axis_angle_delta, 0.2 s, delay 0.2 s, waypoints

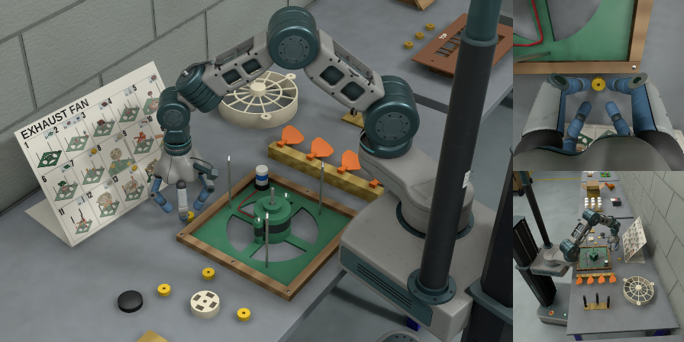R 517 305 837, 0 0 -100, 56 83 0, 45, tips 0 -32 158, 32 0 157, 0 32 157, -32 0 157. Base. Camera -609 1089 2024, 58 -52 -63, -67 -74 0

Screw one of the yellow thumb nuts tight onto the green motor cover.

position: 0.2 0.0 -1.8; rotation: -0.04 -0.07 -1.00 0.4; gripper: 4.5; thumb: 0.0 0.0 -0.1; index: 0.0 0.0 0.0; middle: 0.0 0.0 0.0; ring: 0.0 0.0 0.0
base: 0.0 0.0 0.1
